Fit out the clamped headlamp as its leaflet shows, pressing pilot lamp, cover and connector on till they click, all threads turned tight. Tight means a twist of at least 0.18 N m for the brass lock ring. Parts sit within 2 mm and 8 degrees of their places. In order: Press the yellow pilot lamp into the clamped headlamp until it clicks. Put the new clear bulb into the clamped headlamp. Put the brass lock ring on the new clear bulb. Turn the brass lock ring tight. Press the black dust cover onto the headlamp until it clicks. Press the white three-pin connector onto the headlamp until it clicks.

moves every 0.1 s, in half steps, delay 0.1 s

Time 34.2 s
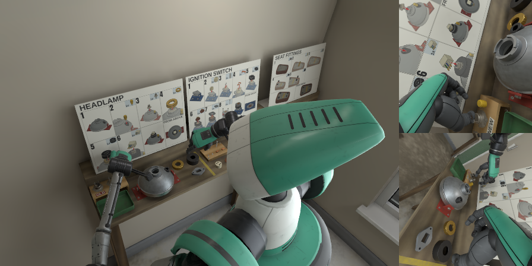C540 R509692454482591538407496464044t515507624i515587625m506544574r490540566l478539560e623649453 L433698424459590515491513401015t515475624i515432625m506456574r490460566l478461560e450676311

hold
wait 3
L497516506500502502500
L493532515502502502500
L493542517
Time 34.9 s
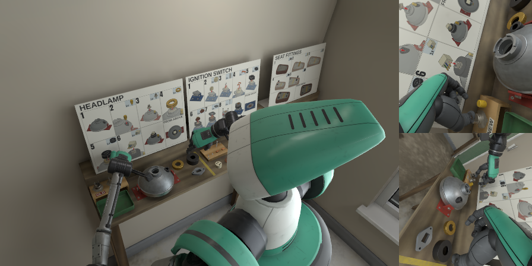C540 R509692454482591538407496464044t515507624i515587625m506544574r490540566l478539560e623649453 L432701425458590516491513401015t515475624i515432625m506456574r490460566l478461560e450677311

L497536512
L498530504
L500524500
R500500500 L500514498
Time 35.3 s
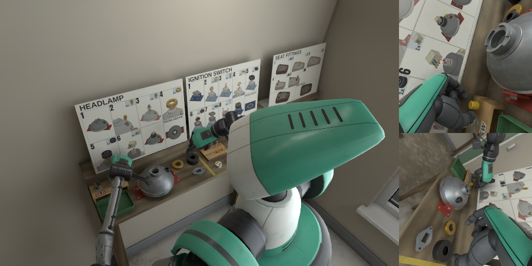C540 R509692454482591538407496464044t515507624i515587625m506544574r490540566l478539560e623649453 L432708427458589516490513401015t515475624i515432625m506456574r490460566l478461560e452680312

L500510500
L500504500
hold
hold
